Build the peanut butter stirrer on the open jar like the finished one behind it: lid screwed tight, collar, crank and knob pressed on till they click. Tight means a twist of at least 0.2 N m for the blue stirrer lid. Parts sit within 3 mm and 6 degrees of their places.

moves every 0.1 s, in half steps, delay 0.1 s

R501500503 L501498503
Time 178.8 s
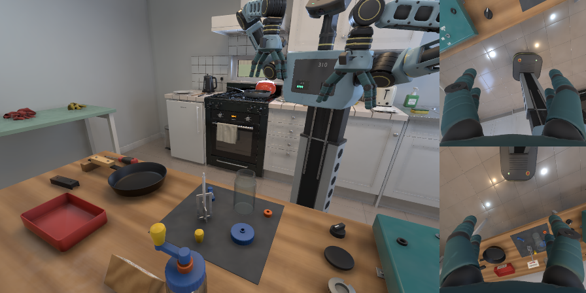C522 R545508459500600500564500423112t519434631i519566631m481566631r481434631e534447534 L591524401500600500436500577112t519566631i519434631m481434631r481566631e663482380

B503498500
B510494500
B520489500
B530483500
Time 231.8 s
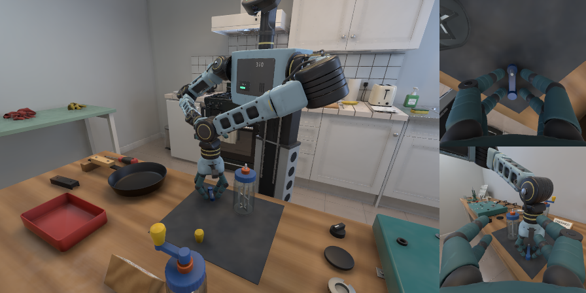C522 R494558426542500409409500458075t519455631i519545631m481545631r481455631e454541549 L492599394500600500402500482021t519518631i519481631m481482631r481518631e555509368

Lt500495500i500505500m500506500r500495500
L500498500t500495500i500505500m500507499r500495500
L500482500t500495500i500505500m500507499r500495500
L500460500500504500500t500498499i500503499m500505498r500496499
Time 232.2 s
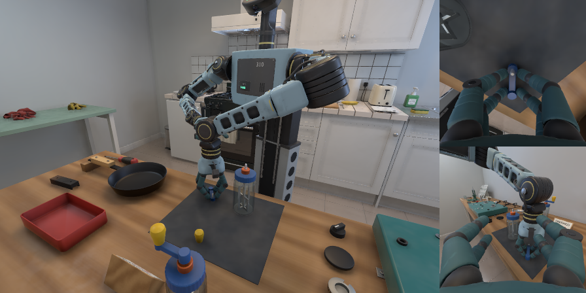C522 R494558426542500409409500458075t519455631i519545631m481545631r481455631e454541549 L492599394500600500402500482011t519513631i519486631m481485632r481514632e555509368

L505428498500516500500t500494497i500511495m500511495r500488495
R504500500e500500500 L509404495500528500500t500489495i500518492m500518492r500481491e524450492
R511512487e508518484 L518400486500536500500t500488495i500519491m500520491r500480490
R518528468e512534466 L525408476500540500500
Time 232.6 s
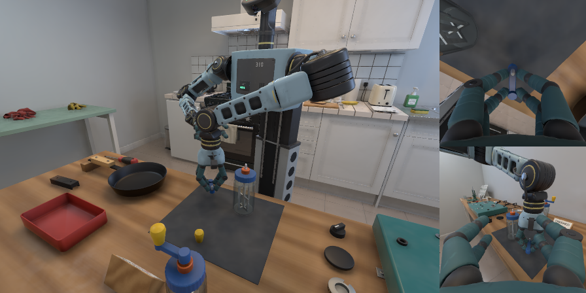C522 R494558426542500409409500458075t519455631i519545631m481545631r481455631e454542548 L493587393500600500400500492008t518512631i519487631m481486631r481512631e559502366

R526550446e519554443 L532418467500542500500t500488495
R535566428 L538422458500544500500
R544572415 L544422455500544500500
R547572407 L549422450499544497500
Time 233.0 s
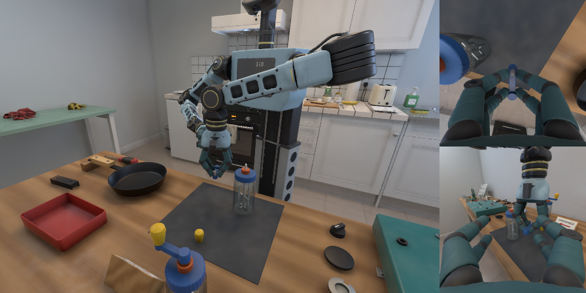C522 R498567416542500409409500458075t519455631i519545631m481545631r481455631e458552537 L498573388499600500401499517008t518512631i519487631m481487631r481512631e570496364

R550568402 L550426453499546497500
R551562400 L547430454501546498500
R549550404 L540438459500542500500
R545538411 L535450464500538500500
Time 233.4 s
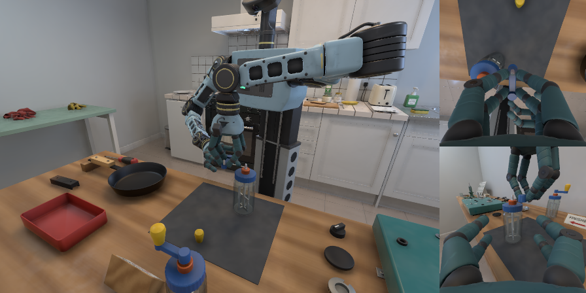C522 R506578399542499409409500458075t519455631i519545631m481545631r481455631e466561519 L506560379499600500409499542008t518512631i519487631m481487631r481512631e581493363

R541528415 L527478473498530499500
R538520421 L519500483499522497500
R534514430 L511510492
R527510444
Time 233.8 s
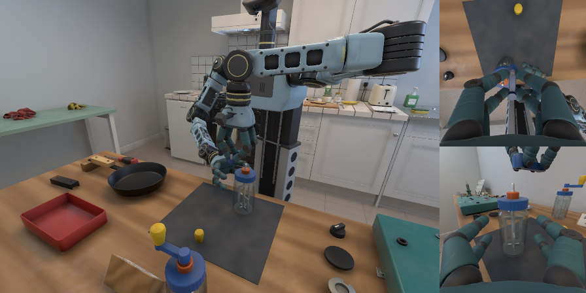C522 R514583384542500409409500458075t519455631i519545631m481545631r481455631e474563505 L510557374500600500418500557008t518512631i519487631m481487631r481512631e586494363

R517506466 L501502503
hold
hold
hold
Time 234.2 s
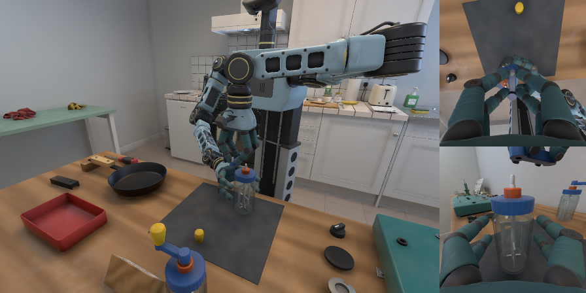C522 R516585378542500409409500458075t519455631i519545631m481545631r481455631e476563500 L510557374500600500419500558008t518512631i519487631m481487631r481512631e586494363

hold
R501498503
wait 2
R499498506 L498498504
hold
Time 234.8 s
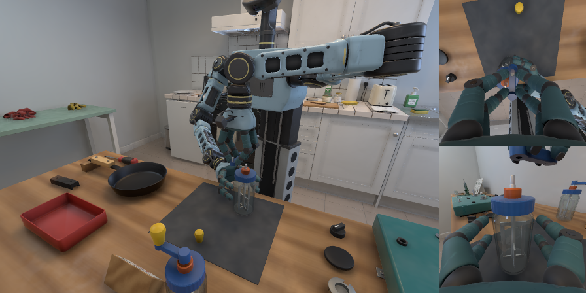C522 R516585378542500409409500458075t519455631i519545631m481545631r481455631e476563500 L510557374500600500419500558008t518512631i519487631m481487631r481512631e586494363

hold
L500498504
hold
hold
L513508495t501489495i499519491m499519492r499482492
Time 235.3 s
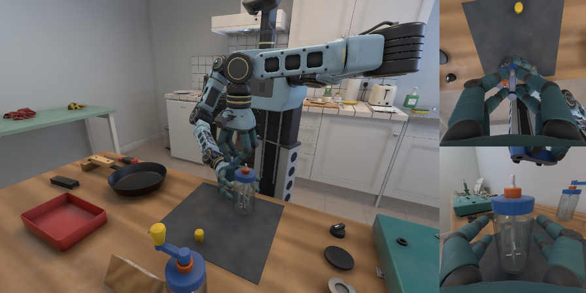C522 R516585379542500409409500458075t519455631i519545631m481545631r481455631e476563500 L510557374500600500419500558008t518512631i519487631m481487631r481512631e585494363

L522514486
L522516486
L514512494
L506510501
